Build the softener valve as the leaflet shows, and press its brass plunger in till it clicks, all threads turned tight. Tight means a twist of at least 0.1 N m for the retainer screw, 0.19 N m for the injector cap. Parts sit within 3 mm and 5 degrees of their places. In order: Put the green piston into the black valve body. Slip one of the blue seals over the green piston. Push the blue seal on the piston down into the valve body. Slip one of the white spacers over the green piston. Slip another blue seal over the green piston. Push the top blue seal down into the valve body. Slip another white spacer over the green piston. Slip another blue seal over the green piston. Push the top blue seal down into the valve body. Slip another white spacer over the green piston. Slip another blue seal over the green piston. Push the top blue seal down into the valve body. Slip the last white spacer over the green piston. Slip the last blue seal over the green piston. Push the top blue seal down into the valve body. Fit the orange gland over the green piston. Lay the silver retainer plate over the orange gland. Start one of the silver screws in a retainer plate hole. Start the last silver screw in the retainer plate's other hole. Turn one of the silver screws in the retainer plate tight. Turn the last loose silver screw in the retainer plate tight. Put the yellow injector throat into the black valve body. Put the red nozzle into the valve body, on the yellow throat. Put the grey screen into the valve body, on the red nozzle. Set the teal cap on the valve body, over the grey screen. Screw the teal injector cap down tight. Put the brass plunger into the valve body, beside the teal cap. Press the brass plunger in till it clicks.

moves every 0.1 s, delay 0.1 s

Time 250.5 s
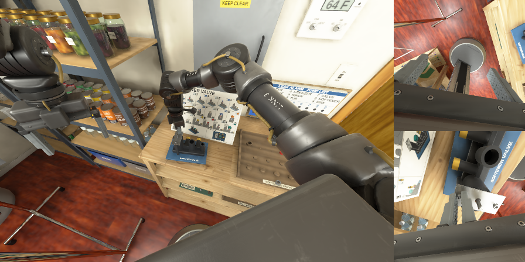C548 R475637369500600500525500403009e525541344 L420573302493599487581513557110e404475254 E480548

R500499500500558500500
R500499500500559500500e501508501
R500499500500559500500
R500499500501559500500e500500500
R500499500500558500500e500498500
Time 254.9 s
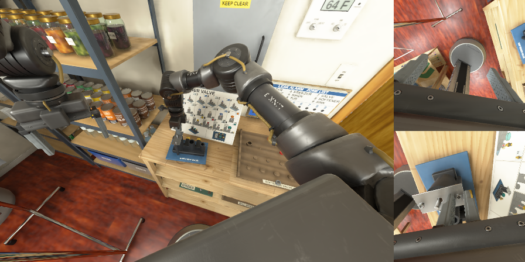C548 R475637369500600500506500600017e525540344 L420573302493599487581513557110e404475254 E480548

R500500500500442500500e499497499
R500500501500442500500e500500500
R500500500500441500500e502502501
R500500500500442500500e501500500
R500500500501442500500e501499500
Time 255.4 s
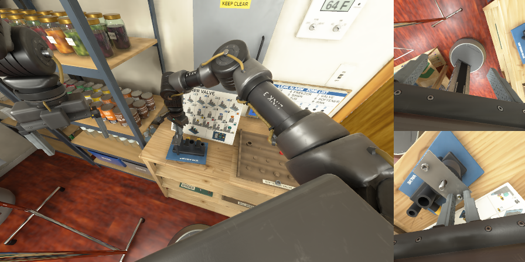C548 R475637369500600500417500555017e525539344 L420573302493599487581513557110e404475254 E480548

R500499500501442500500e500499500
R500499499500441500500e500499500
R501500500500441500500e500500500
R500500500500442500500e500500500
R500500500500441500500e500500500
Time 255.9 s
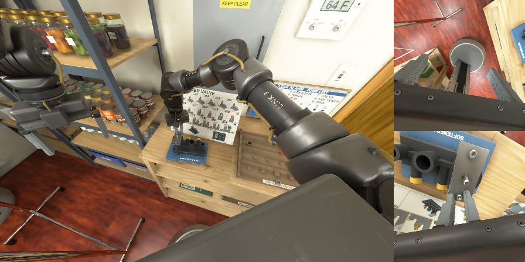C548 R475637369500600500410500456017e525538344 L420573302493599487581513557110e404475254 E480548

R500500500500441500500e499501500
R500500500500441500500e500500500
R500499500500442500500e500499500
R500500500500441500500e500500500
R500500500500441500500e502502501
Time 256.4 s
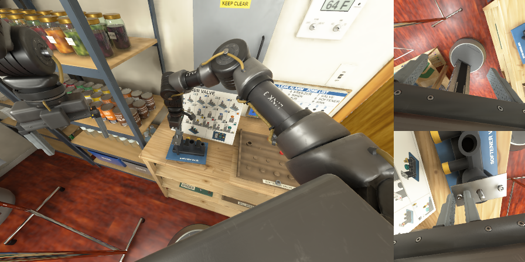C548 R475637369500600500493500400017e524538344 L420573302493599487581513557110e404475254 E480548

R500500500500441500500e502502501
R500500500500441500500
R501500500500442500500
R500499499500454500500
R500499499500477500500
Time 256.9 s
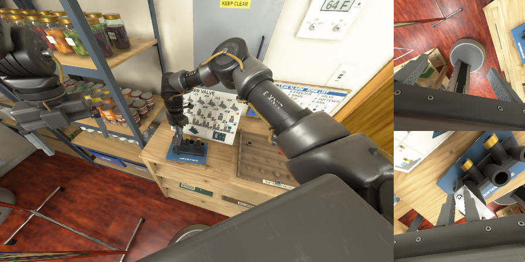C548 R475637369500600500583500445017e524537343 L420573302493599487581513557110e404475254 E480548

hold
hold
R501500501500500500483
hold
hold
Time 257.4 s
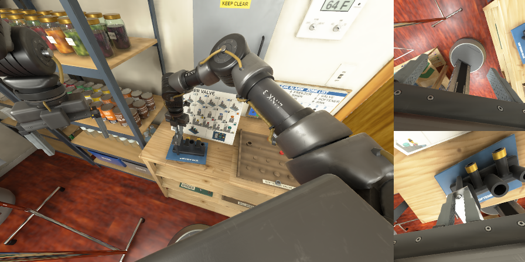C548 R475637369500600500593500463015e523535342 L420573302493599487581513557110e404475254 E480548

hold
R500500500500513500500
R500500500500535500500
R500500500500551500500
R500500500500557500500
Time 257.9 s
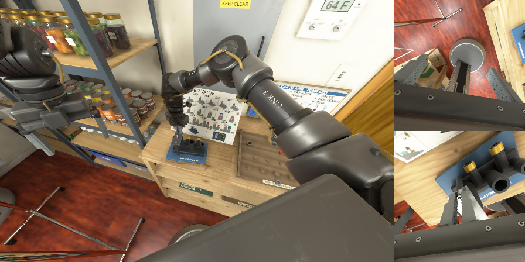C548 R475637369500600500583500444009e524537343 L420573302493599487581513557110e404475254 E480548

R500500500500559500500
R500500500500559500500
R500500500500558500500
R500500500500559500500
R500500500500558500500e503509502
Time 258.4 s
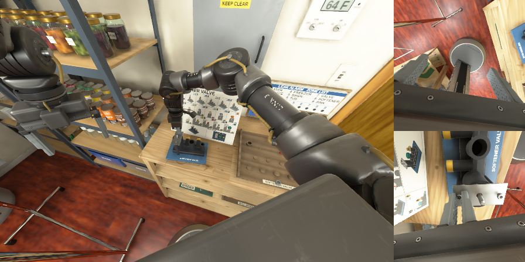C548 R475637369500600500493500400009e526544345 L420573302493599487581513557110e404475254 E480548

R500500500500558500500
R500499500500558500500e500502500
R500499500500559500500e500497500
R500499500501559500500e502498501
R500499500501558500500e502500501
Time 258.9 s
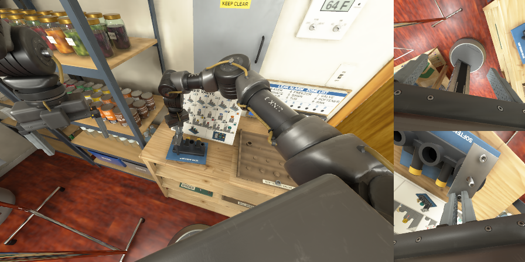C548 R475637369500600500410500456009e527547346 L420573302493599487581513557110e404475254 E480548

R500499500500558500500e500498500
R500499500500559500500e498499499
R500499500500559500500e500499500
R501499500500558500500e500498500
R501499500500558500500e500499500
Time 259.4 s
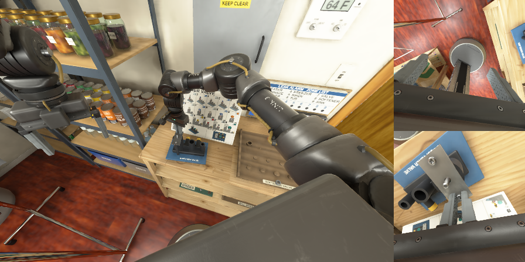C548 R475637369500600500417500556009e527547346 L420573302493599487581513557110e404475254 E480548

R501499500500559500500e500499500
R501499500500559500500e499499499
R501499500500558500500
R501499500500558500500e501500500
R501499500500559500500e500497500
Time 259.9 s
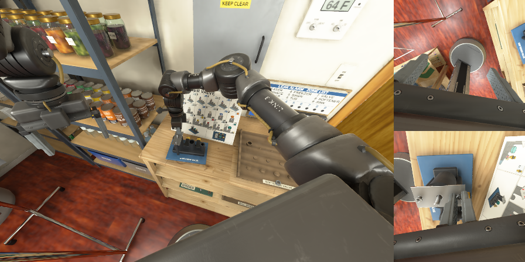C548 R475637369500600500506500600009e528547346 L420573302494599487581513557110e404475254 E480548

R501499500500559500500e500500500
R501499500500559500500e500499500
R501499500500559500500
R501499500500558500500
R500499500500546500500
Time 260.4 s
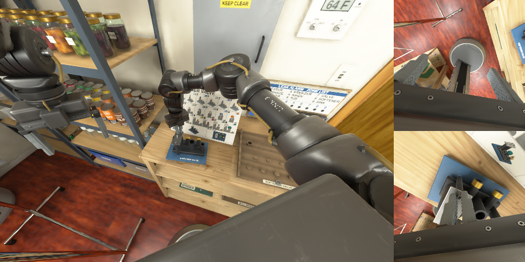C548 R475637369500600500590500544009e528548346 L420573302493599487581513557110e404475254 E480548

R500499499500524500500
hold
hold
hold
hold
hold
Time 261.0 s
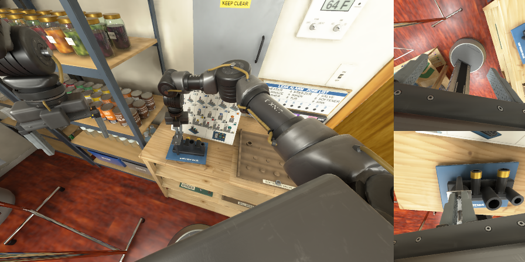C548 R475637369500600500600500504009e528551346 L420573302493599487581513557110e404475254 E480548

hold
hold
R500499498500500500510
R500499498500500500508
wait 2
R501499500500488500500e501494501
R501500501500466500500
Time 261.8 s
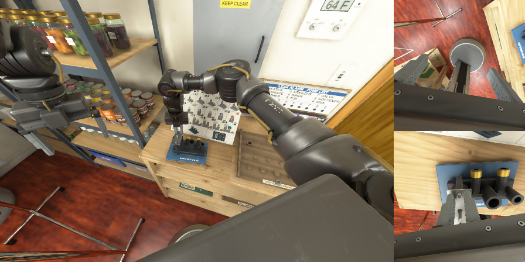C548 R475637369500600500600500505017e528551346 L420573302493599487581513557110e404475255 E480548

R500500501500450500500
R499500499500445500500e497487498
R500499499500444500500
R500499499500444500500
R500500500500444500500
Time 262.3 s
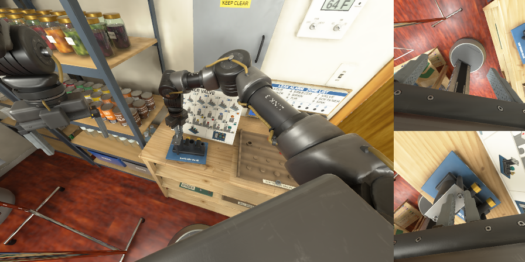C548 R475637369500600500558500582017e527544345 L420573302493599487581513557110e404475254 E480548

R501500500500444500500e494484496
R501500501500444500500
R500499500500443500500e495491497
R500500499500444500500e499501500
R500500500500444500500
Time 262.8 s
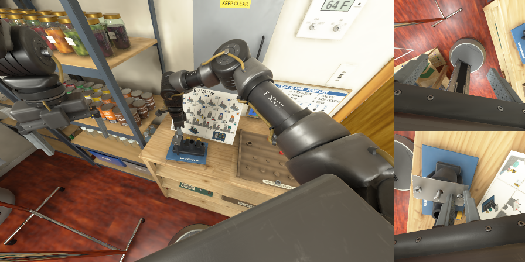C548 R475637369500600500462500592017e525538344 L420573302493599487581513557110e404475254 E480548

R501500501500444500500e498498499
R500500500500444500500e500501500
R500500499500444500500e502502501
R500500500501444500500e500500500
R500499500501443500500e500499500
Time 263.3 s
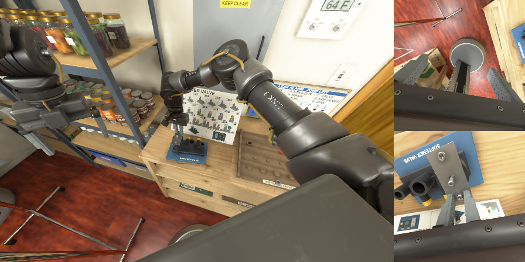C548 R475637369500600500402500518017e525539344 L420573302493599487581513557110e404475254 E480548

R500500500500443500500e499501500
R500500500500443500500e499501500
R500500500500443500500e500500500
R500499500500444500500e500500500
R500499500500443500500e502502501
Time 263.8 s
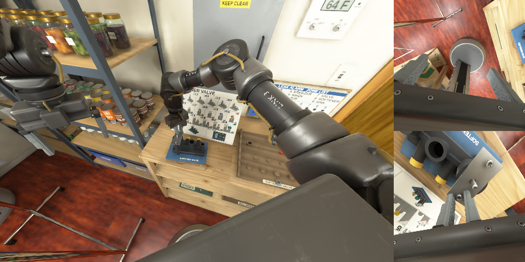C548 R475637369500600500433500425017e525538344 L420573302493599487581513557110e404475254 E480548

R500500499500456500500
R500500500500477500500
hold
R500500500
R500500500500501500483
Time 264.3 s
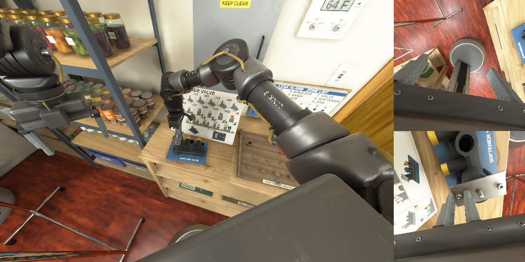C548 R475637369500600500478500402017e525538344 L420573302493599487581513557110e404475254 E480548

hold
R500500500500500500500
hold
R500500499
hold
R500500499500512500500
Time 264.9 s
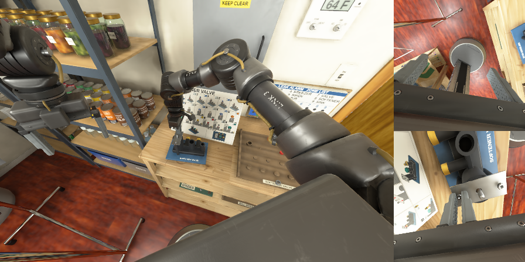C548 R475637369500600500478500403009e525538344 L420573302493599487581513557110e404475254 E480548

R500500499500534500500
R500500499500550500500
R500500499500556500500
R500500499500557501500
R500500499500557501500
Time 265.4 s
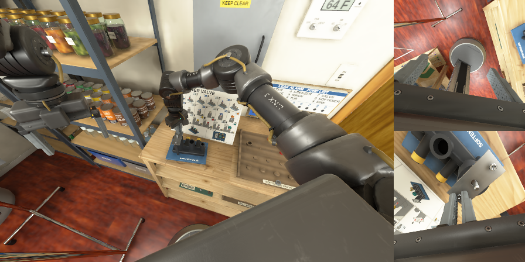C548 R475637369501600501426501433009e526543345 L420573302493599487581513557110e404475254 E480548

R500500499499557501500e502510501
R500500499499557500500e499503500
R500500499500557500500e500499500
R500500499500557500500e500501500
R500500499500556500500e500502500
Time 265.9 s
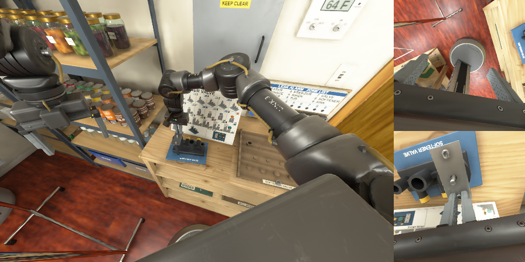C548 R475637369500600500404500528009e527546345 L420573302493599487581513557110e404475254 E480548

R500500499500556500500e501500501
R501499499500556500500e500500500
R501499499500557500500e500500500
R501499499500557500500e500499500
R501499499500558500500e500501500
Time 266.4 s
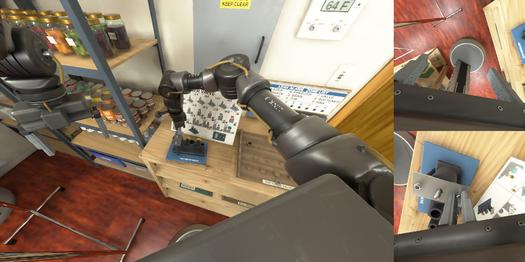C548 R475637369500600501471499596009e527547345 L420574302493599487581513557110e404475254 E480548

R501499499499557500500e501500501
R500500499499557501500e499498499
R500499499500557500500
R500499499500557500500e502502501
R500499499500557500500e500503500
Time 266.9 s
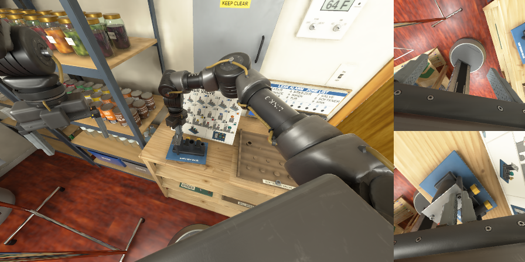C548 R475637369500600500566500575010e527547346 L420573302493599487581513557110e404475254 E480548

R500500500500557500500
R500500500500546500500
R500500500500524501500
hold
hold
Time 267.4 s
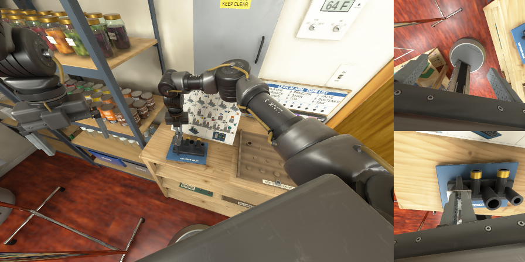C548 R475637369500600500600500503009e528550346 L420574302493599487581513557110e404475254 E480548

hold
R500500499500499500510
hold
hold
hold
R500499499
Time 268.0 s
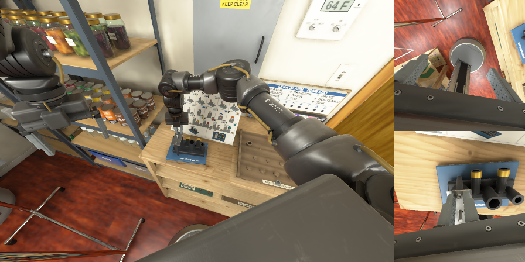C548 R475637369500600500600500503019e528551346 L420574302493599487581513557110e404475255 E480548

R500498500500499500500
R501496500500497500500
R501493500500493500500
R500490500500489500500
R500487500500485500500
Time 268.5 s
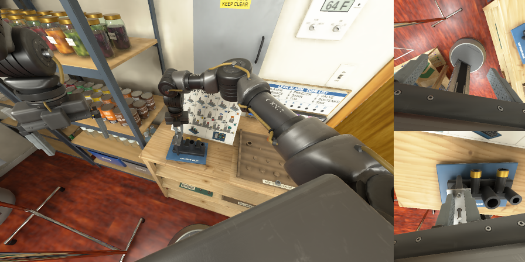C548 R475636369500600500600500508019e529549346 L420574302493599487581513557110e404475255 E480548

R500486499500483500500e498483498
R499486495500482500500e500479498
R499489490500482500500e498479497
R498494486500481500500
R498498484500481500500
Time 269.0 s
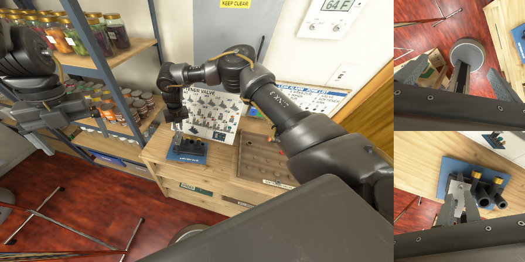C548 R475629367500600500593500537019e529540345 L420573302493599487581513557110e404475254 E480548

R498499484500482500500
R498500485500482500500
R498500484500481500500
R498500483500481499500
R497500483500481499500
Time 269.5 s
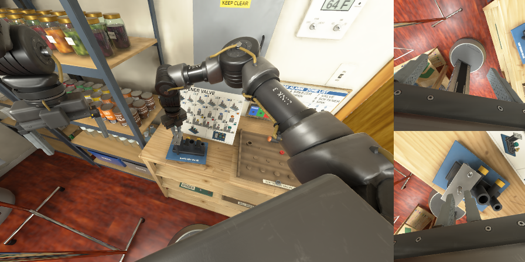C548 R473628359500600501575500566019e529537345 L420573302493599487581513557110e404475254 E480548

R497501484499482500500
R498505487499482500500
R499508490500483500500
R499511494500485500500
R500510498500487500500
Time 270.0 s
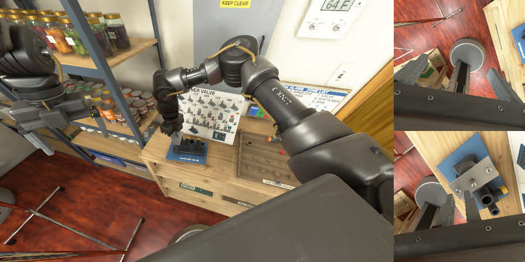C548 R472630352500600500550500587019e528536345 L420573302493599487581513557110e404475254 E480548

R500510500500489500500
R500509500500491500500
R500507500500493500500
R500505500500494500500
R500503500500496500500
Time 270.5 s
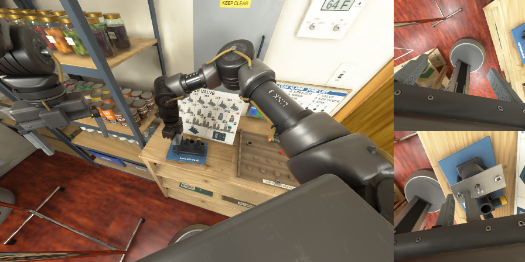C548 R472635351500600500533500594019e527539345 L420573302493599487581513557110e404475254 E480548

R500502500500494500500
R500500500500476500500
R500500500500456500500
R501500500500446500500
R500500499500444500500e494485495
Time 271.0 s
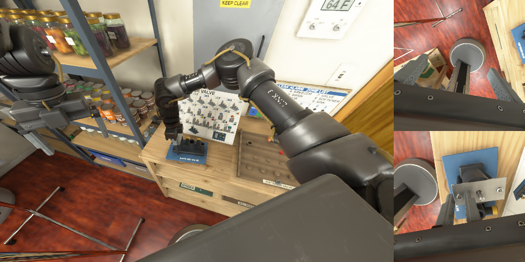C548 R472636351500600500498500600019e526538344 L420573302493599487581513557110e404475254 E480548

R500499500500443500500
R500499500500443500500
R500500500500443500500e498495498
R500500500500443500500e499498499
R500500500500444500500e501502501
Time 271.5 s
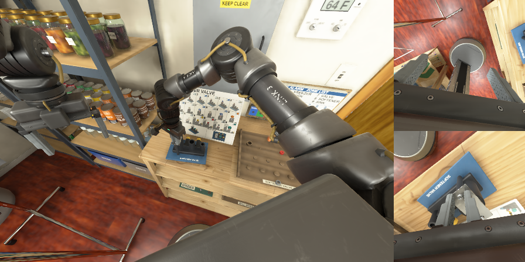C548 R472636351500600500414500551019e524532342 L420573302493599487581513557110e404475255 E480548

R500500500500443500500
R500500500500443500500e500500500
R500499500500443500500e501502501
R501499500500443500500
R500500500500443500500e500500500
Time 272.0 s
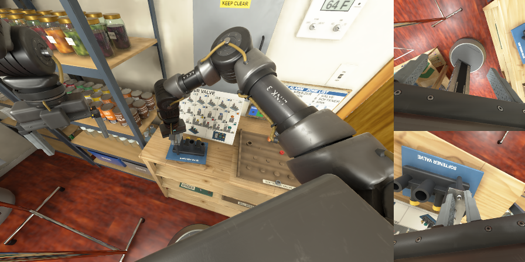C548 R472636351500600500411500454019e524532342 L420573302493599487581513557110e404475254 E480548

R500500499500443500500e500501500
R500500500500444500500e501502501
R500499500500443500500e502501501
R500500500500443500500
R500500500500443500500e500500500
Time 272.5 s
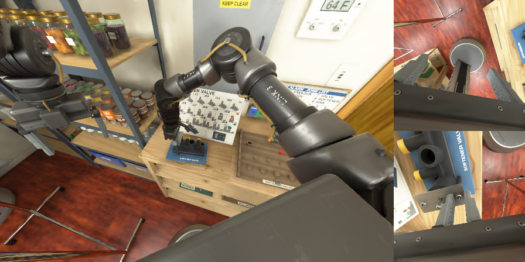C548 R472636351500600500493500400019e524532342 L420573302493599487581513557110e404475254 E480548

R500500500500443500500e500500500
R501500500500444500500e501502501
R500500500500447500500
R500500500500466500500
hold
